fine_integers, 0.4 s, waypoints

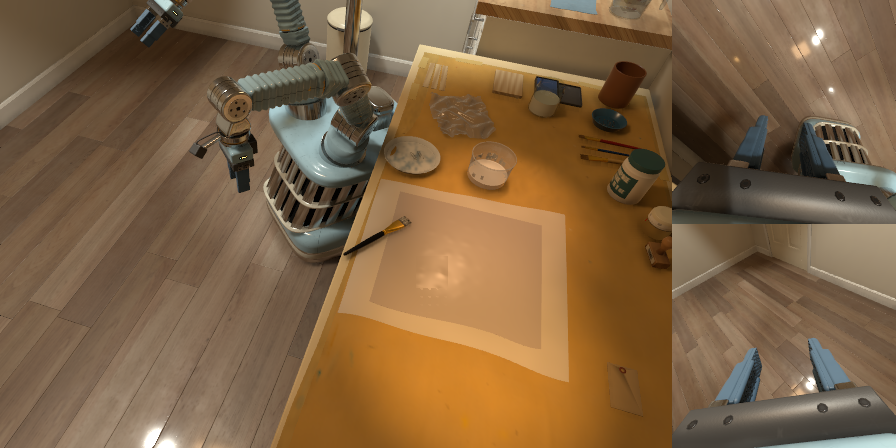R 578 -124 897, 81 12 -57, 15 -99 0, 60. L 510 416 785, 1 0 -100, 0 -100 0, 41. Camera 734 1226 1580, -35 -56 -75, -88 47 5
57832,-12395,89720,-27133,-2070,-14234,6003,50998,41646,78519,-31413,12,-172,4137

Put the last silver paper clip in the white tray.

57851,-12845,89767,-27162,-2008,-14251,6003,55224,35549,73355,-31339,184,-218,4137
